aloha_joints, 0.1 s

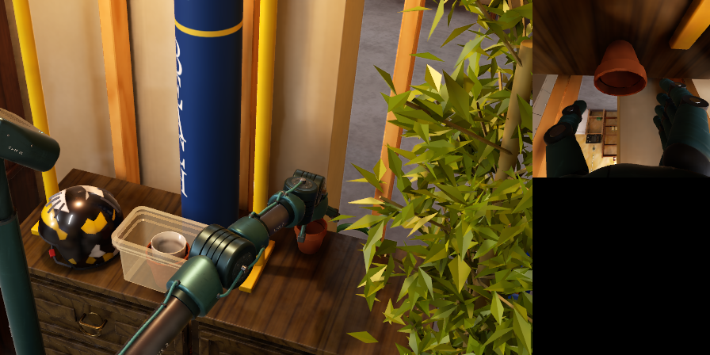R joints -48 68 36 -18 41 -97, 579 739 122, 19 56 -81, -94 33 0, 109, tips 0 -65 144, 35 63 147, 12 62 147, -12 63 147, -35 63 147. Camera 242 -829 1437, 11 79 -60, 99 -10 4
[-0.833, 1.182, 0.627, -0.314, 0.719, -1.690, 0.86, 0.000, -0.065, 0.144, 0.035, 0.063, 0.147, 0.012, 0.062, 0.147, -0.012, 0.063, 0.147, -0.035, 0.063, 0.147]

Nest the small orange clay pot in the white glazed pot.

[-0.834, 1.198, 0.670, -0.299, 0.663, -1.713, 0.81, 0.000, -0.062, 0.144, 0.035, 0.059, 0.147, 0.012, 0.057, 0.147, -0.012, 0.059, 0.147, -0.035, 0.060, 0.147]
